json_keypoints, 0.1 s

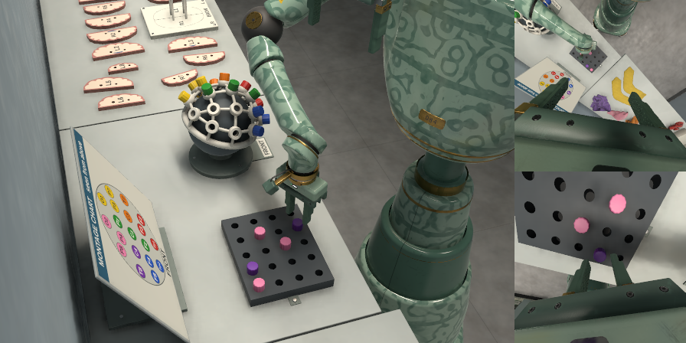R 352 -167 873, -1 0 -100, 0 -100 0, 37. L 405 -74 1413, 0 0 -100, 0 100 0, 110. Base. Camera 1180 427 1959, -55 -48 -69, -67 74 2
{"right": {"points": [353.0, -166.6, 993.0, 352.0, -137.9, 873.0, 352.0, -195.4, 873.0]}, "left": {"points": [405.1, -73.8, 1532.8, 405.0, -8.8, 1412.8, 405.1, -138.8, 1412.8]}, "base": [0.0, 0.0, 0.000]}

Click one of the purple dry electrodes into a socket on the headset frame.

{"right": {"points": [353.2, -166.9, 988.4, 352.3, -138.2, 868.4, 352.3, -195.6, 868.4]}, "left": {"points": [404.9, -74.1, 1532.8, 404.9, -9.1, 1412.8, 404.9, -139.1, 1412.8]}}
